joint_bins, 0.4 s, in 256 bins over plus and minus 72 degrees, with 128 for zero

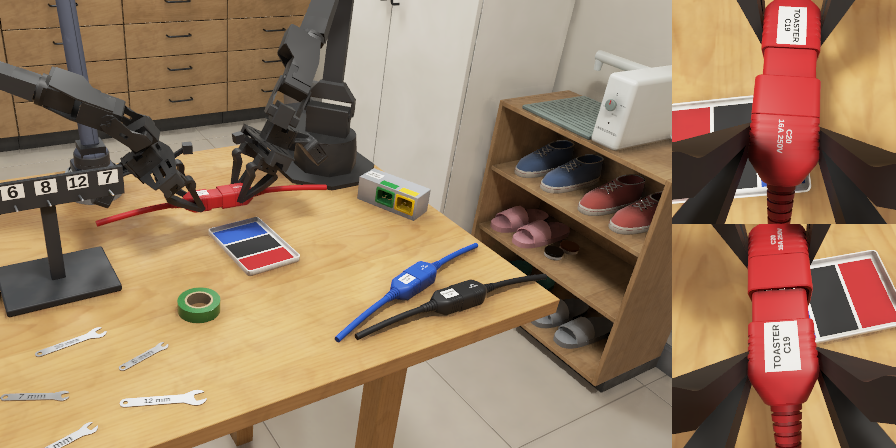R joints 71 32 80 11 33 158, 233 111 73, 8 58 -81, 100 -9 4, 35. L joints 46 -10 135 32 36 107, 240 191 80, 3 -48 -88, -99 7 -7, 37. Camera 1174 -227 619, -72 48 -50, 51 86 8

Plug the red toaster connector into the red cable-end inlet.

128 128 127 127 129 129 96 128 128 128 129 128 128 124
